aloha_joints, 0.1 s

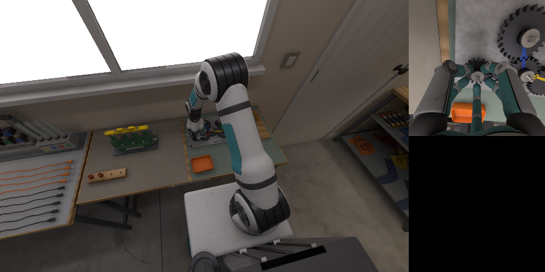R joints -12 44 104 0 32 147, 572 107 42, 0 0 -100, -71 -71 0, 35, tips 0 -25 146, 24 -8 147, 15 21 146, -15 21 147, -24 -8 146. Torso joints 772. Base. Head -12 56. Camera 13 173 854, 54 -12 -83, -21 -98 0
[-0.204, 0.760, 1.818, 0.001, 0.559, 2.557, 0.22, 0.000, -0.025, 0.146, 0.024, -0.008, 0.147, 0.015, 0.021, 0.146, -0.015, 0.021, 0.147, -0.024, -0.008, 0.146, 0.772, 0.000, 0.000, 0.000, -0.208, 0.978]

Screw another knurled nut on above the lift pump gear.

[-0.197, 0.715, 1.830, 0.000, 0.594, 2.507, 0.22, 0.000, -0.025, 0.146, 0.024, -0.008, 0.147, 0.015, 0.021, 0.147, -0.014, 0.020, 0.147, -0.024, -0.008, 0.146, 0.772, 0.000, 0.000, 0.000, -0.210, 0.978]
